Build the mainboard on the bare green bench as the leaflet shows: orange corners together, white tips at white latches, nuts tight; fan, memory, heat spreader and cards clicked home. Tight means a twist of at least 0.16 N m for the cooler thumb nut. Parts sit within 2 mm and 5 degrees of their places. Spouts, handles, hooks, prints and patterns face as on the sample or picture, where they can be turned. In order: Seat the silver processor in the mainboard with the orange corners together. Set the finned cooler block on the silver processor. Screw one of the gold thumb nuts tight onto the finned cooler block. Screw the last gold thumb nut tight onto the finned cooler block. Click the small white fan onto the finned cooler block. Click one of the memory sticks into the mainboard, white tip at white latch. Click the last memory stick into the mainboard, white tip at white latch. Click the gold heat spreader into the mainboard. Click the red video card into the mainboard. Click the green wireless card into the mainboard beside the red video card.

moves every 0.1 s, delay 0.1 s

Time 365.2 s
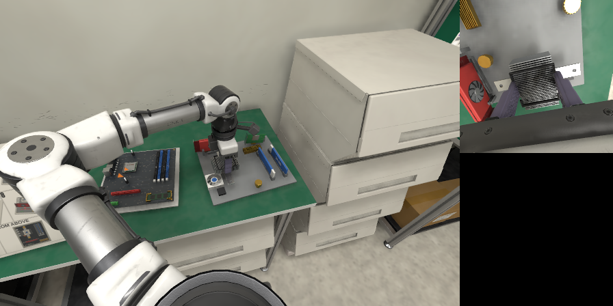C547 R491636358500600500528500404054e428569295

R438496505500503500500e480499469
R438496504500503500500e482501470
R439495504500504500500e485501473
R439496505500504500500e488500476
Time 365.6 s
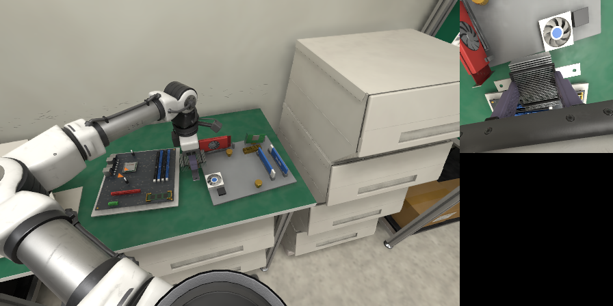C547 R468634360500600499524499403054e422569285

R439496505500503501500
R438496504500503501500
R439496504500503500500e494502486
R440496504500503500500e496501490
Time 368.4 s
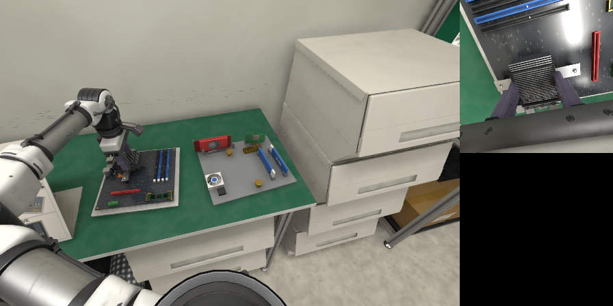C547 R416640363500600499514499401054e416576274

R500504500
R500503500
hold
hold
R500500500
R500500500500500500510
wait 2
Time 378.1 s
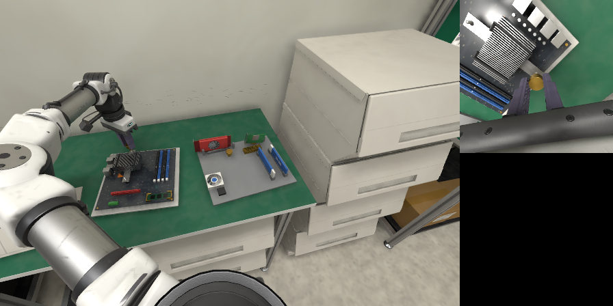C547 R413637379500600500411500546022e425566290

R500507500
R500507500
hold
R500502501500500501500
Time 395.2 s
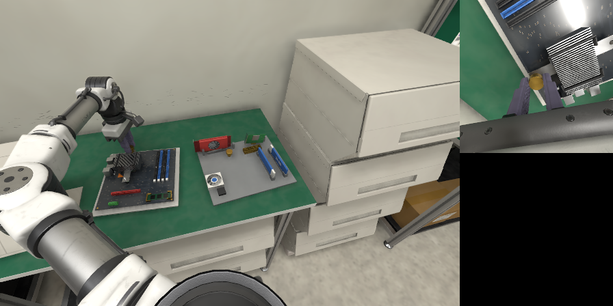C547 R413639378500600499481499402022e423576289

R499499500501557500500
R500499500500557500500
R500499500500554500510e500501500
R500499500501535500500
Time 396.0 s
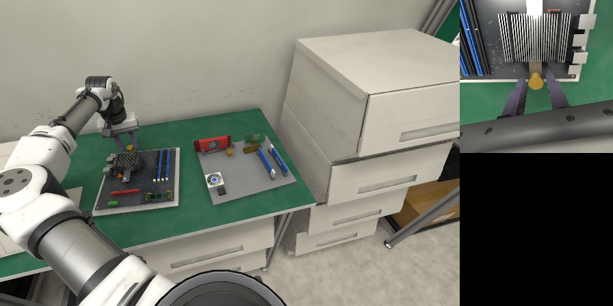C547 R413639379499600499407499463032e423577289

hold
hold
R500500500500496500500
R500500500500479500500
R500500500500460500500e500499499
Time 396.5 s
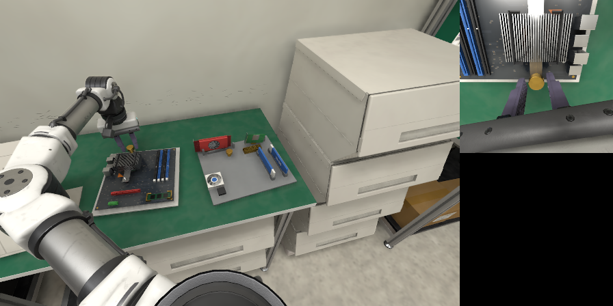C547 R413639379500600499408499461032e423577289

R500500500500450500500
R500500500500451500468e500498499
R500500500500469500500
R500500500500488500500
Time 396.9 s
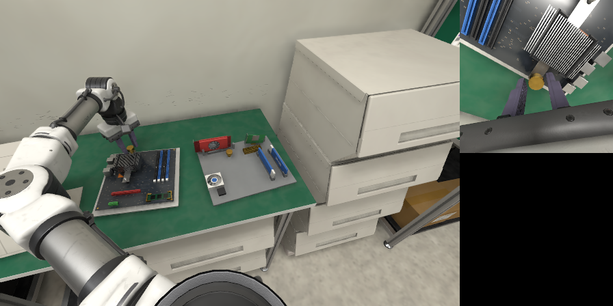C547 R413640379500600499449499414032e423578289

hold
hold
hold
R500500500500503500500
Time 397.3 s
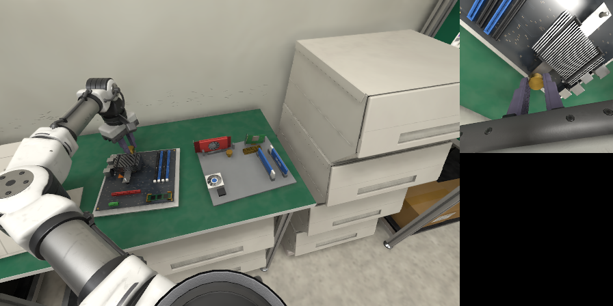C547 R413640379500600499458499409022e423578289

R500500500500515500500
R500500500500526500500e500500499
R500500500500521500500
hold
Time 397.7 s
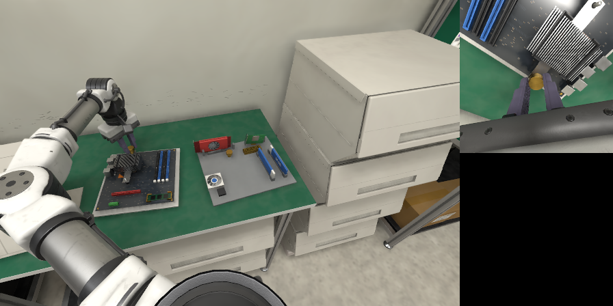C547 R413640379500600499443499418022e423578289

R500500500500503500500
hold
R500500500500502500510
hold
hold
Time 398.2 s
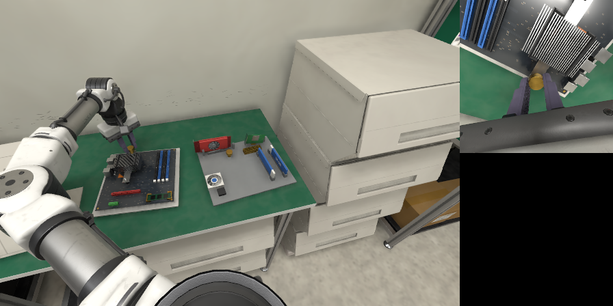C547 R413640379500600499437499422022e423578289

hold
hold
hold
R502489500500499500500
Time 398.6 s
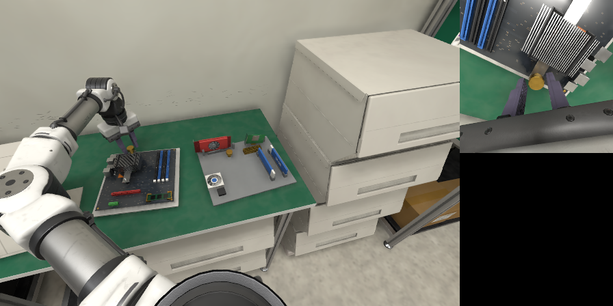C547 R413640379500600499436499423032e423578289

R506479500500496500500
R521475500500486500500e501484499
R539478501500474500504e502483500
R555485502500463500500e504485504
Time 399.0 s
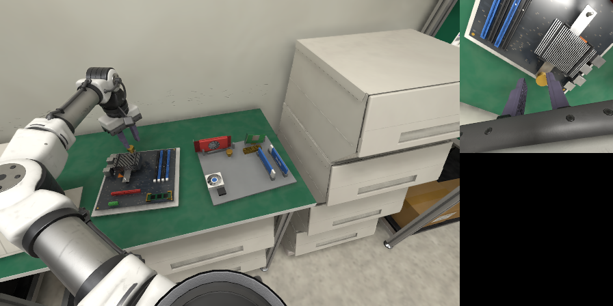C547 R422630379500600500453500412032e423572289

R563493502500457499500e505489505
R566498502500454499500e508491510
R566499502500454499500e511491515
R566499502499454499500e513492516
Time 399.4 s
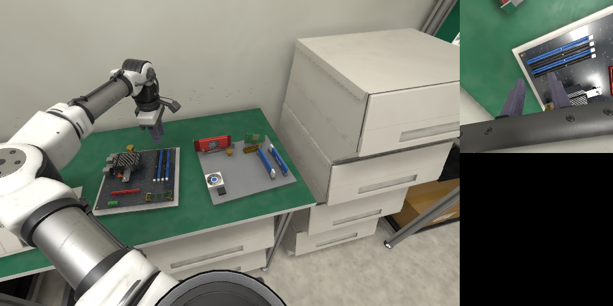C547 R446628380500600500507500400036e425568291

R566498502500454499500e516490519
R566498502500454500500e519490521
R566498502500454500500e522490523
R563499502500455499500e524491524
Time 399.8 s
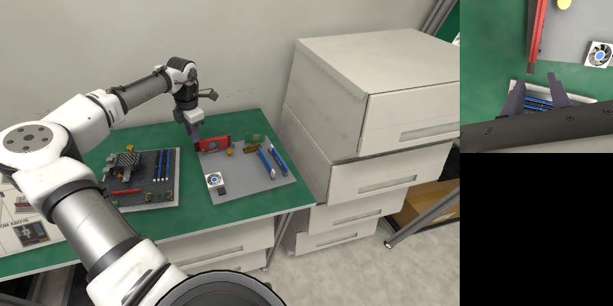C547 R477628381500600501573501431036e434563301

R559500501500458499500e524493522
R549503501500465499500e523495520
R538507501500474499500e519498516
R522511501500484500500
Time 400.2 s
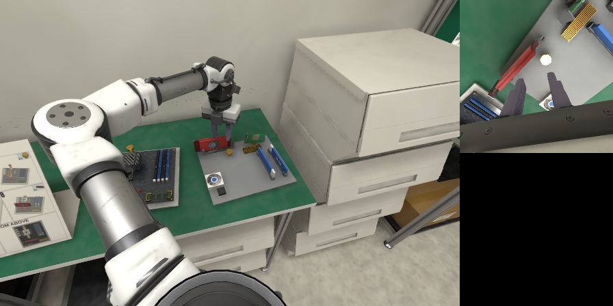C547 R498629381500600501597500476036e444560309

R511512501500492500500
hold
hold
R499500500
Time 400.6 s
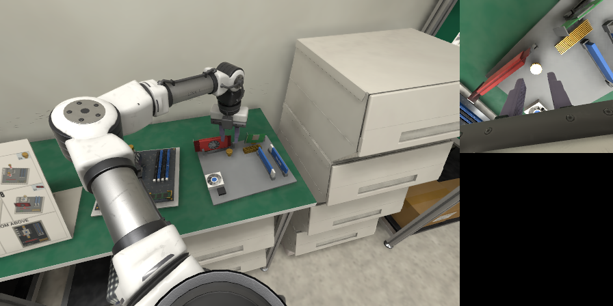C547 R501632382500600501598500483036e445561311

hold
hold
hold
R500511499499500500500
R500523499
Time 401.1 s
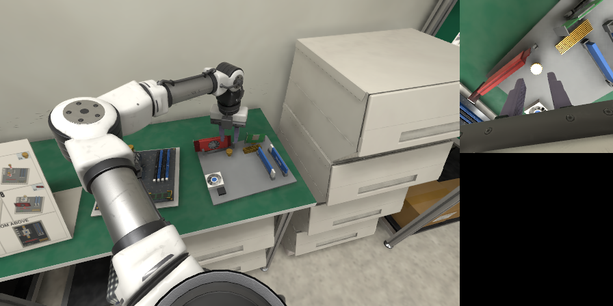C547 R501633382500600500598500483036e445563311

R500531500e501515505
R500531500e501513504
R500523500
R500514500500500500500
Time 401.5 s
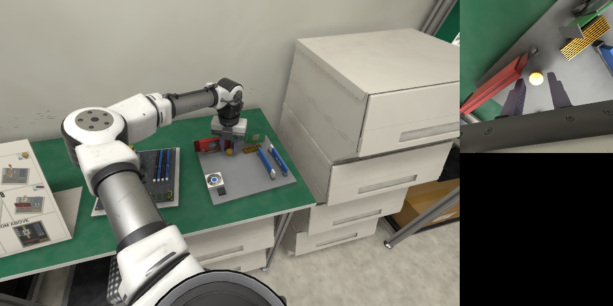C547 R501645381500600500598500483036e445567313

R500506500
hold
hold
R500500500500500500464
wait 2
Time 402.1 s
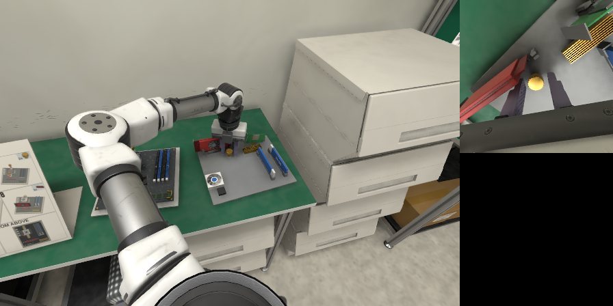C547 R501647381500600500598500483036e446569313

hold
hold
hold
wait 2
R498489499500499500500
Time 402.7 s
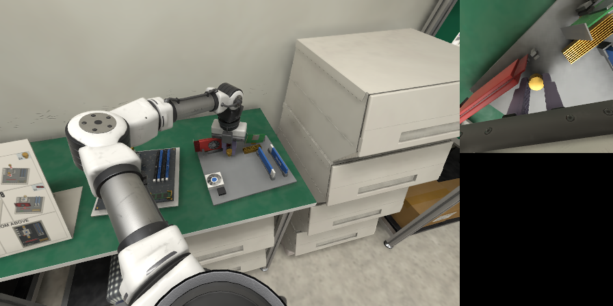C547 R501647381500600500598500483022e446569313

R494479498500495500500
R481473493500483500500e488481486
R467475487500470500500e480478477
R455482482499460500500e474479469
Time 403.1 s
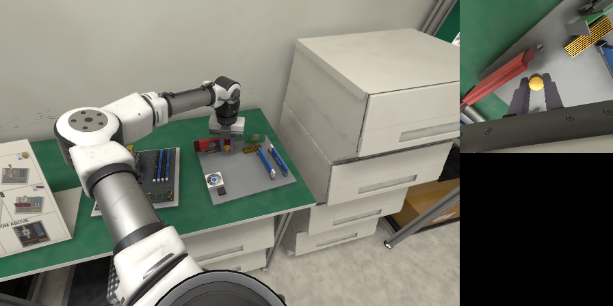C547 R497640380499600500600501493022e443565310

R450490480499455500500e473484466
R448495479499452500500e474487465
R447495478499452500500e476487464
R447495479500452500500
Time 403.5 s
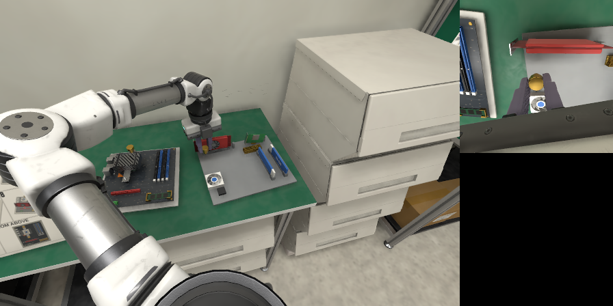C547 R475635371500600499579501561022e430556293

R447495479500452500500e477500463
R447495479499452500500e480501464
R447495479499452500500e485495465
R448495479500452500500e485502467
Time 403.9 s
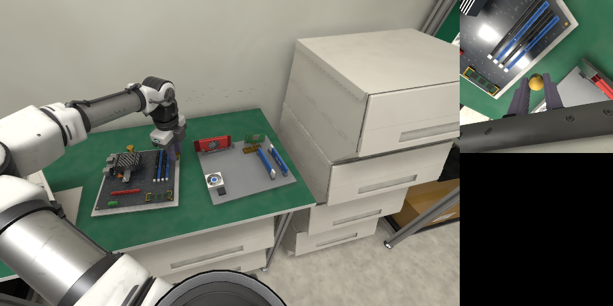C547 R455633363501600499530501596022e423556281

R448495479500452500500e485505466
R448496480499453500500e490499470
R451496481499456500500e495493474
R458500484500462500500e497494481
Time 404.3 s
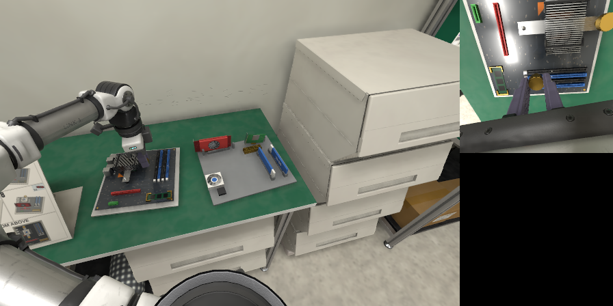C547 R430631353501600499454501589022e417555264

R467505487500470501500
R479509492500481501500
R491511496500491500500
R497508498
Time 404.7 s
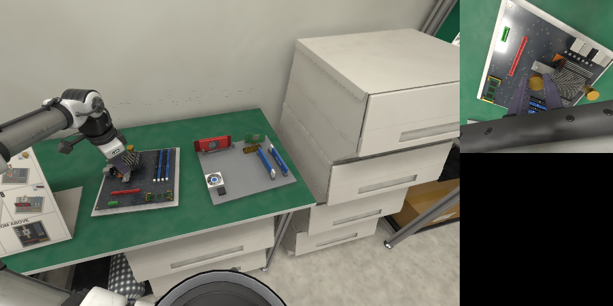C547 R419632348501600500425501566022e416554260

hold
hold
hold
R500502501500500501500
R500505501
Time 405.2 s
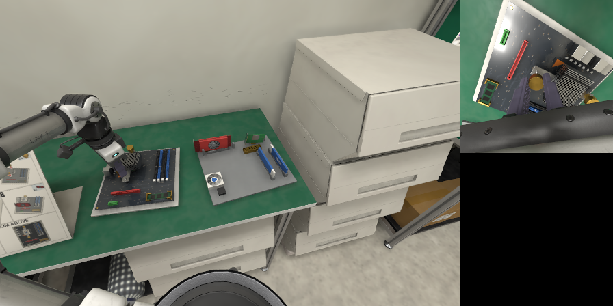C547 R418634348501600500423501564022e415555260

R500506500500500501500
R500506500
R500507500
R500507500
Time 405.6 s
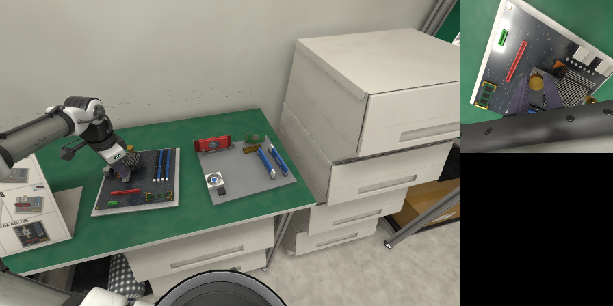C547 R418636348500600500423500564022e415556260

R500507500
R500506500
R500504500
R500502500
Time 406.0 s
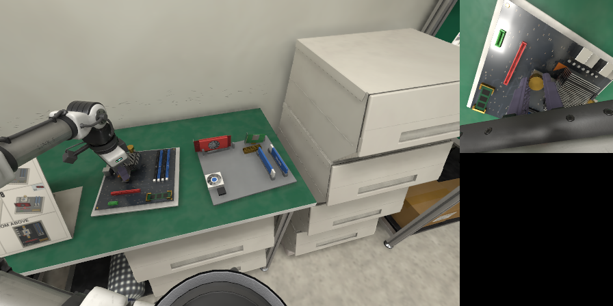C547 R418639348500600500423500564022e415558261

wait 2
R500501500
R500500500500504500500
R500500500500523500500e499503500
R500500500500544500500
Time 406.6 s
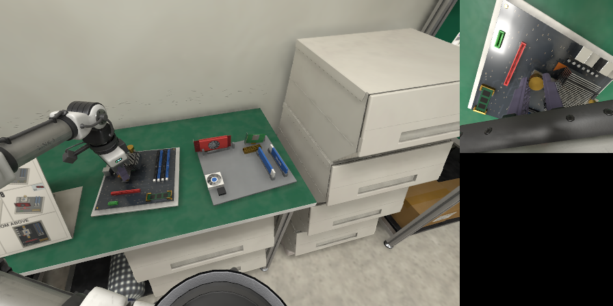C547 R418639348500600500427500568022e415558261

R500500500500554501500e497509497
R500500500500557501500e498507499
R500500500500557501500
R500500500501557501500e498507499
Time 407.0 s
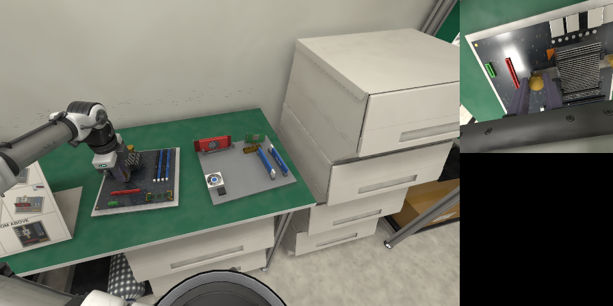C547 R418639348500600500497500600022e414561260

R500500500501557501500
R500500500501557501500
R500500501501557500500e498508497
R500500501501557500500
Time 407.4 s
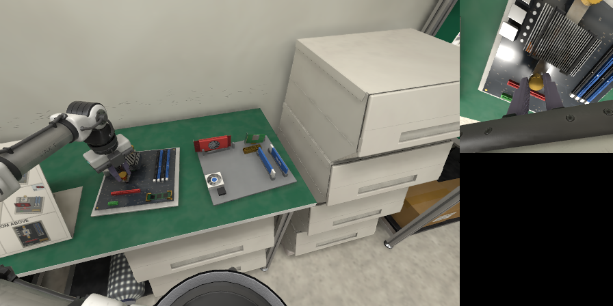C547 R418639348500600500571501570022e413566259

R500500501502557500500e498508497
R500500501502557500500
R500500500502557500500e498507496
R500500500501557500500
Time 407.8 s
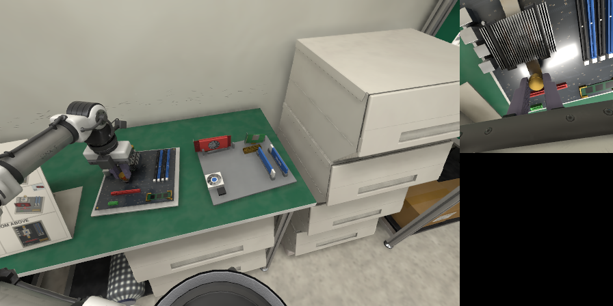C547 R418639348500600500599500485022e412569258

R501500501501558500500e499506499
R501500501501558500500
R501500500501557500500e499506498
R500499500501557500500
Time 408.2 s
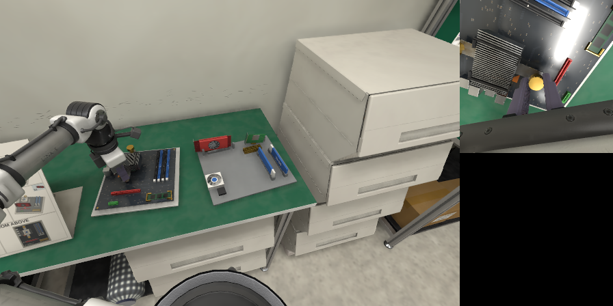C547 R418639348500600500563500422022e412571258

R500499500501557500500e500503501
R501499500501557500500
R501499500501557500500e499505499
R501499500501557500500e499505499
